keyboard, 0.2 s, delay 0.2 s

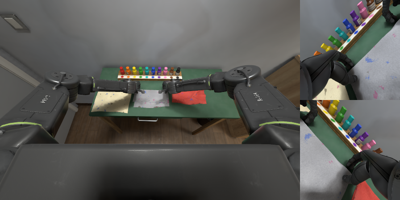R 110 675 439, 0 100 0, -13 0 99, 26, tips 13 20 105, 20 59 105, 6 59 105, -8 34 56, -18 33 50. L -90 676 440, 0 100 0, -15 0 -99, 26, tips 12 -20 104, 20 -59 105, 6 -59 105, -8 -34 55, -18 -32 50. Base. Head 0 62. Camera 1493, 0 88 47, 100 0 0

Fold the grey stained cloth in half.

R> a1 r8 s2 z2 L> r8 s2
